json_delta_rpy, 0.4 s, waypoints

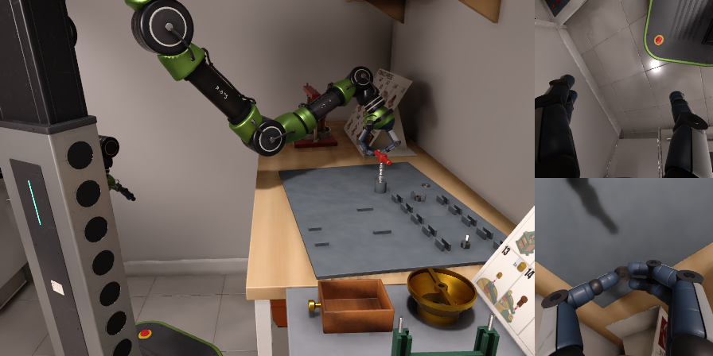R 564 -594 945, 0 0 -100, -3 100 0, 10, tips 0 -15 129, 12 12 130, -12 13 131. L 191 220 746, 30 0 -95, -95 0 -30, 126, tips 0 75 145, 12 -74 147, -12 -74 147. Base. Camera -629 -921 1339, 80 49 -36, 51 -86 -4

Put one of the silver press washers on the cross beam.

{"right": {"position": {"x": 78.4, "y": -16.7, "z": 161.7}, "rotation": {"roll": -1.4, "pitch": -1.1, "yaw": 0.1}, "grip": 0.00, "thumb": {"thumb_x": 0.0, "thumb_y": 2.8, "thumb_z": -1.3}, "index": {"index_x": 0.0, "index_y": -1.7, "index_z": -0.9}, "middle": {"middle_x": 0.0, "middle_y": -2.8, "middle_z": -1.2}}, "left": {"position": {"x": 0.0, "y": 0.2, "z": -0.1}, "index": {"index_x": 0.0, "index_y": -0.1, "index_z": 0.0}, "middle": {"middle_x": 0.0, "middle_y": -0.1, "middle_z": 0.0}}, "base": {"forward": -0.3, "left": 0.0, "turn_left": 0.0}}
